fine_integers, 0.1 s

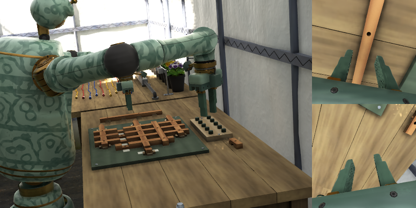R 520 -425 155, 0 0 -100, 88 48 0, 37. L 462 286 43, 1 1 -100, -18 -98 -1, 42. Base. Camera -64 -1702 515, 30 93 -23, 94 -33 -10
52018,-42464,15532,16051,26990,38,3692,46205,28563,4323,-31198,2848,-120,4182,0,0,0

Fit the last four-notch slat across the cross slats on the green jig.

52076,-42467,15474,16053,26992,34,3692,46385,28385,2171,-31311,2855,-12,4182,0,-3,-2
